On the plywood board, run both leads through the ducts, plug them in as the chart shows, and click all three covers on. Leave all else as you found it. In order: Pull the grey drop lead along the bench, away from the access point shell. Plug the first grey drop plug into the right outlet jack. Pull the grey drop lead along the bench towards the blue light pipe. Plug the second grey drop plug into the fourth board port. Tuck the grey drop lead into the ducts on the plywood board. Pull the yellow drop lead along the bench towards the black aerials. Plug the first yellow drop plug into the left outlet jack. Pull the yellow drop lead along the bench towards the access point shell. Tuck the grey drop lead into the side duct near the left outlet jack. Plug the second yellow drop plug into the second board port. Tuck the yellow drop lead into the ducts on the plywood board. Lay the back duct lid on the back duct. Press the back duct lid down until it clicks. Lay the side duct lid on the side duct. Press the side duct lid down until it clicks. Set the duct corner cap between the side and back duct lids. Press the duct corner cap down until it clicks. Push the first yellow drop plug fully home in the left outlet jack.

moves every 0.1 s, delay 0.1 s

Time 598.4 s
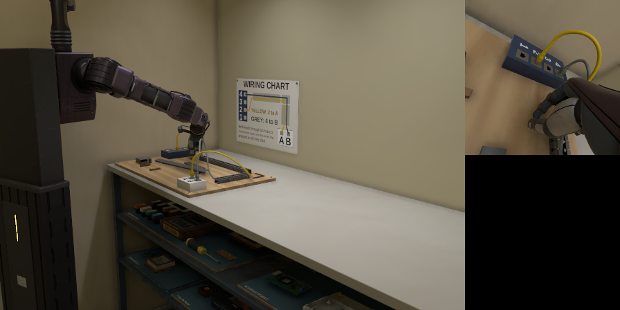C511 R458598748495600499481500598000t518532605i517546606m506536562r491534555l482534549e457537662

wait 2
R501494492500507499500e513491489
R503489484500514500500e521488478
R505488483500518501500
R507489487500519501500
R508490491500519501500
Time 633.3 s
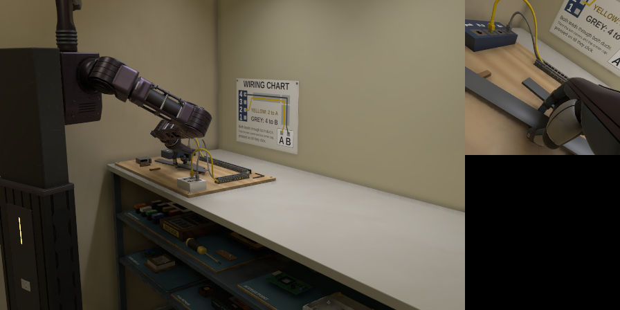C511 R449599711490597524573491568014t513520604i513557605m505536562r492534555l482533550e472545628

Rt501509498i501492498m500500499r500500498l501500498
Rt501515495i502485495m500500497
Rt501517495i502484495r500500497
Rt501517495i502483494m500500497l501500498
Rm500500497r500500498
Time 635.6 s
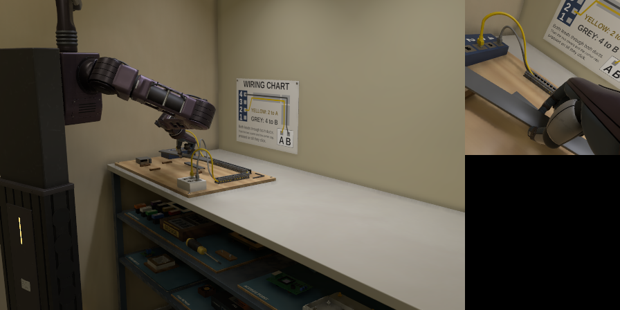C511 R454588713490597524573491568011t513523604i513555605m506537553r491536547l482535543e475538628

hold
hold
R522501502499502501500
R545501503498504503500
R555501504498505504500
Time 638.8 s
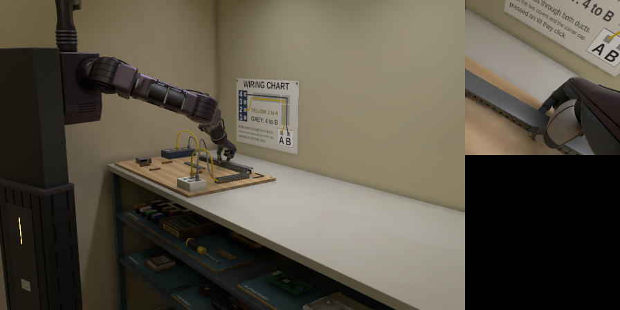C511 R493596717484596521580500560011t511523604i513555605m506537553r491536547l482535543e477534628

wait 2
Rt503517495
hold
R499498499501502501500
R499497498501504501500
hold
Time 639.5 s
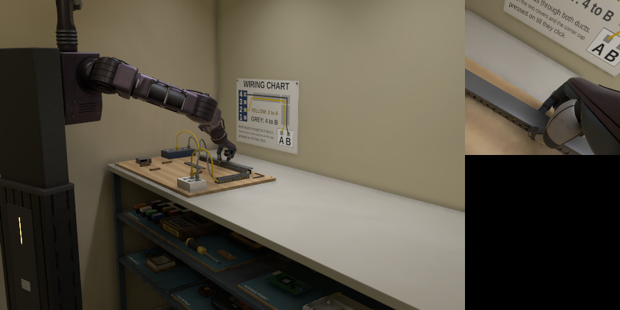C511 R493596717484596521580500560011t512523604i513555605m506537553r491536547l482535543e477534628

hold
hold
R501499501496499505500
R502499502493498510500
R501499503494498509500
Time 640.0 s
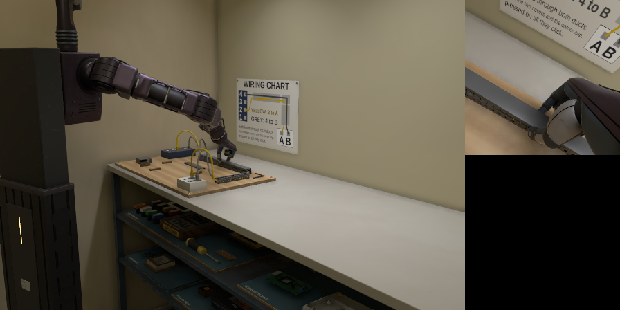C511 R493596716481596520582504557011t512523604i513555605m506537553r491536547l482535543e477534629

R500501502496499505500
R499501500
R498501498
R497501498
R497500498
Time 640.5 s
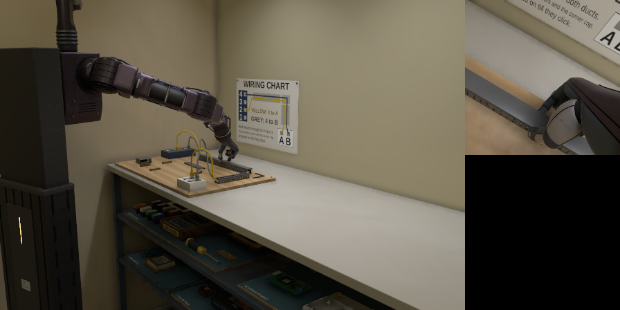C511 R494596717472595514580515558011t512522604i513555605m506537553r491536547l482535543e476533632

hold
hold
hold
R496500499502500496500
R496500499504500493500
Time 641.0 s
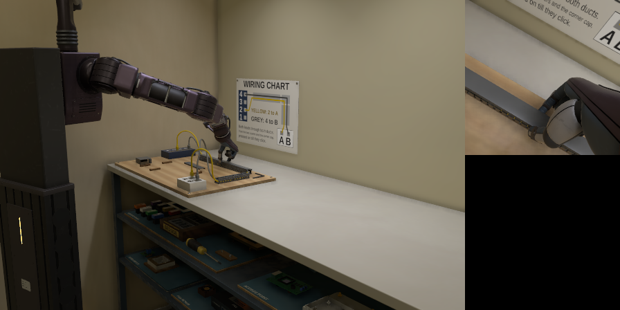C511 R493597716472595514580515558011t512523604i512556605m506537553r491536547l482535543e476533632

R496501500505501492500
R496501500505501493500
R497500500503500496500
hold
hold
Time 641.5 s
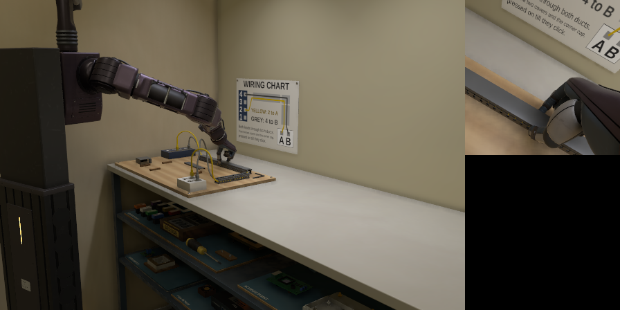C511 R493597716483596521581502558011t512524604i512556605m506537553r491536547l482535543e476535629

hold
R499500499500500499500t500508498i501491498
Rt499500500i500499500
R499499499t500498500i500502500
Rt500496500i500504500
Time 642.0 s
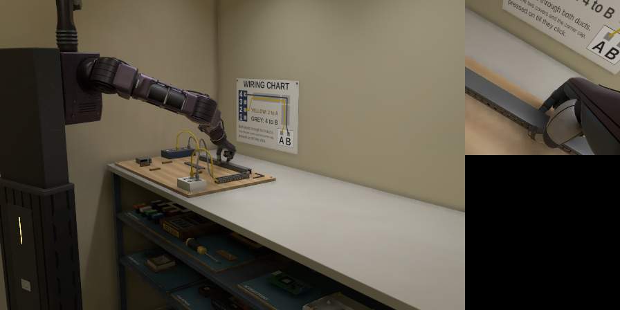C511 R493597717484596521581501558012t512523604i512557605m506537553r491536547l482535543e476535629

Rt500493500i500506500m500500502r500500501l500500501
Rt500493500i500506500m500500505r500498505l500500503
Ri500503500m500499506r500499503l500499503
Rt500498500m500499506r500498505l501498505
Rm500500505r500499504l500499503
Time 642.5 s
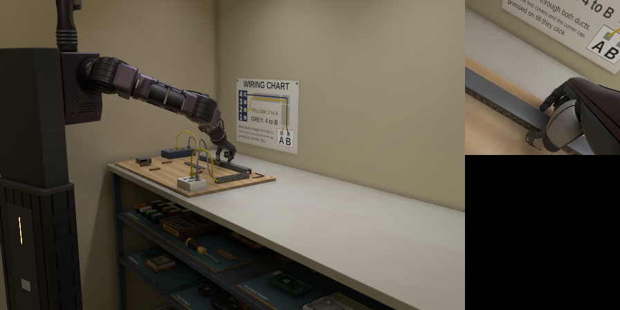C511 R493597716484596521581501558023t512515604i512564605m506537557r491535550l481535545e476535628

Rr500499504
Rr500500502l500500501
Rl501499502
Rr500500501
R499491500
R499476499
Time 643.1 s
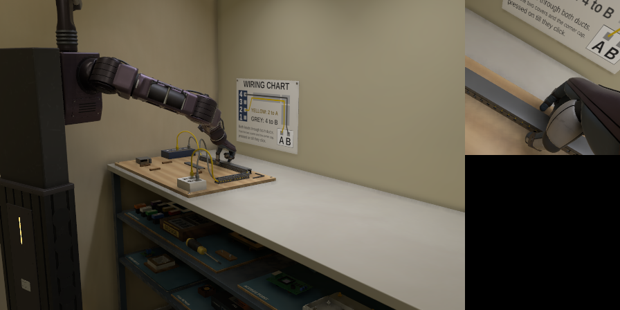C511 R493597716484596521581501558023t512515604i512564605m506537562r491534555l482533550e476535628

R499473499
R498484500
R498496500
hold
hold
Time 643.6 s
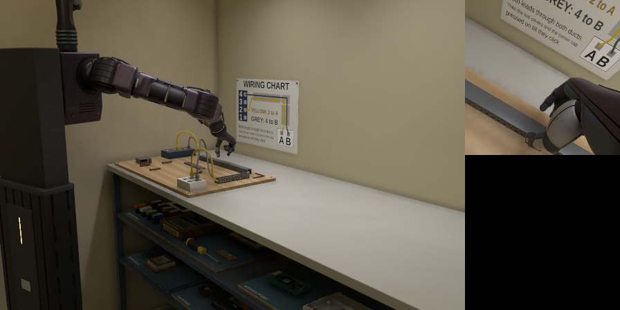C511 R493589716484596521581501558023t512515604i512564605m506537562r491534556l482533550e478532627

Rt504502501i500503500m500500501
Rt524513499i501516499m499499513r500500504l500500501
Rt541531489i504535493m498524538r499506527l500500512
Rt541547474i507544484m497568537r496540545l494519534
Rt519555463i507539479m499586513r494577529l484554531
Rt496546466i507522484m500567489r495578503l483568508
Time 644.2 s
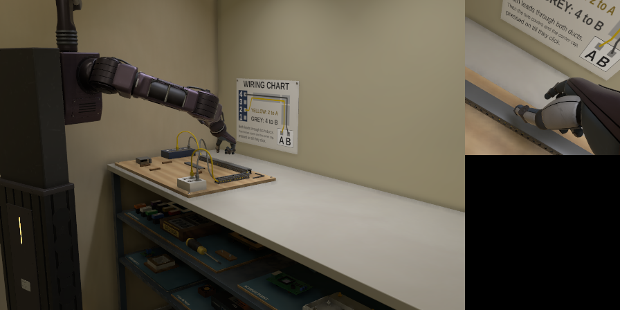C511 R493589716484596521581501558024t552541596i515596600m503558601r490539584l482533565e478532627

Rt488528479i504510491m501530484l489553488
Rt495509492i501500500m501507494l496522487
Rt497496503i495481515m500484509r500497502l500505496
Rt494482511i492454524m499443513r502459514l502487509
Rt483471511i493433518m501419486r505425496l509451511
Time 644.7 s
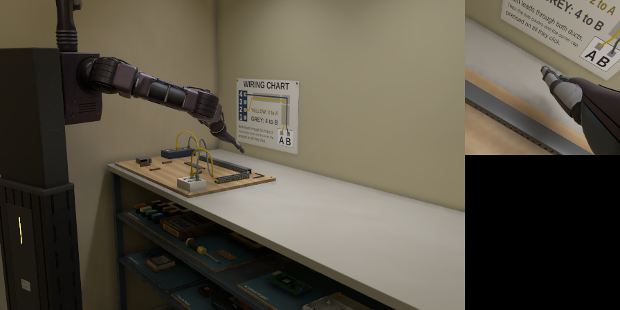C511 R493589716484596521581501558023t551585563i521618585m504624591r485617587l466601574e478532627

Rt474462502i498440506m502433465r506429468l514434486
Rt477469495i501463498m503468463r504459455l512449468
Rt484480495r502489469l508479467
Ri500494498m500498494l503497484
Rt495496498i500498499m500500495l501500495
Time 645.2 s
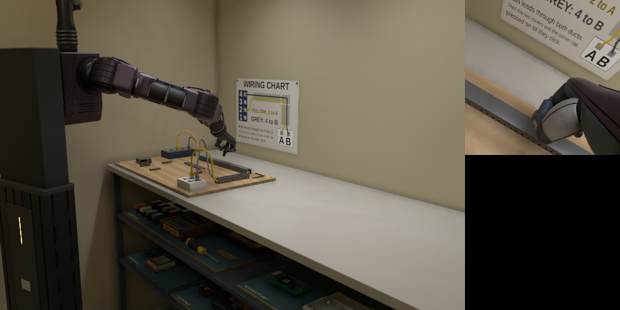C511 R493589716484596521581501558000t523541570i514543606m505537567r492534559l480533556e478532627

R499500500501499497500i500498499l501500498e501498499
R498500500502496491500t498498499
R497500500504494487500t499499499l500500499
R496502500504494485500
R497502500504494485500
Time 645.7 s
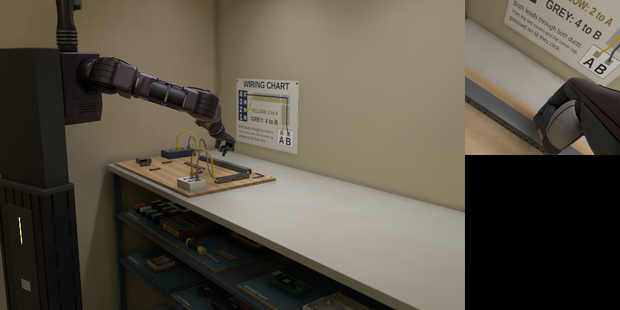C511 R493589716491597522579493561000t518537568i514540604m505537562r492534556l482533551e478532626

R497502500504494485500
R497506499504495487500
R498512499503497491500
R498512500502498495500
R498506500
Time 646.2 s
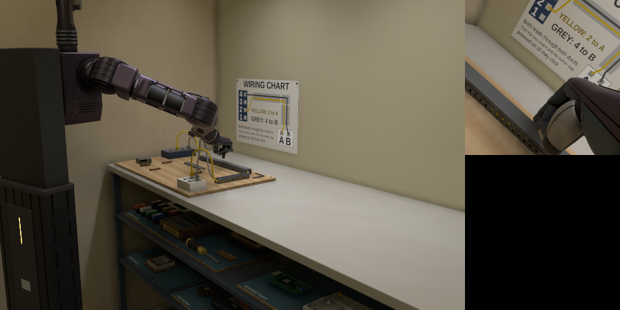C511 R493592717513595530568470567000t518537567i514540604m505537562r492534556l481533550e476538623

hold
hold
R499499500
R499501500
R499503500
R499504500
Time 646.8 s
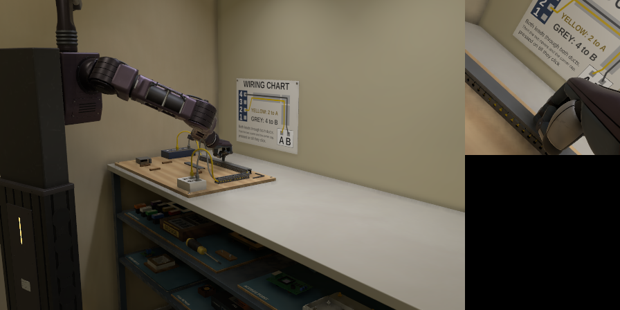C511 R492594717515594531566467568000t518537567i514540604m505537562r492534556l481533550e476539623

R499504500i499503501
R499507500
R499509500499500500500
R499511501
R500513501i500502501
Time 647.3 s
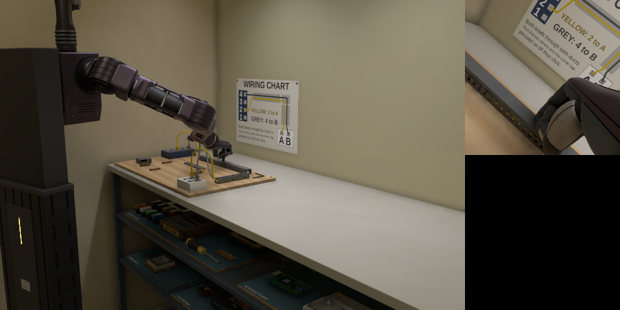C511 R492595716516594532566466567000t518537567i514541605m505537562r492534556l481533550e475540623

R500515501
R500517501i500501500
R500519501i500499499
R500521501
R500523500i500502501
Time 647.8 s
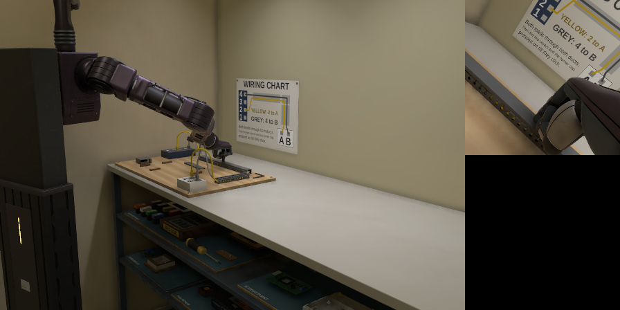C511 R492596717517593532566465567000t518537567i514540605m505537562r492534556l481533550e475541624

R499525500i499503501
R502503503499500500500i500499500
Ri500499500
Ri501497499
hold
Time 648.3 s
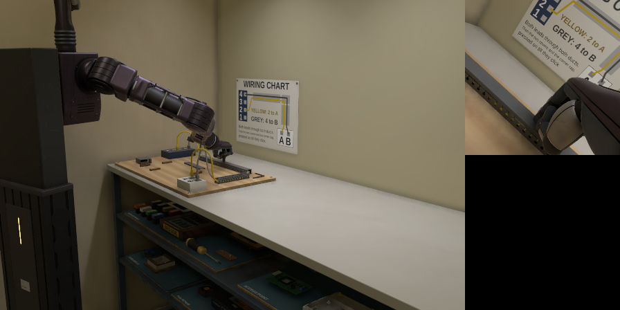C511 R494595717517593533565464567000t518537567i515538604m505537562r492534556l481533550e475541623

Ri500502501
R498503501
hold
R497495502499501503500i499501500
R492476502496505508500i499502500
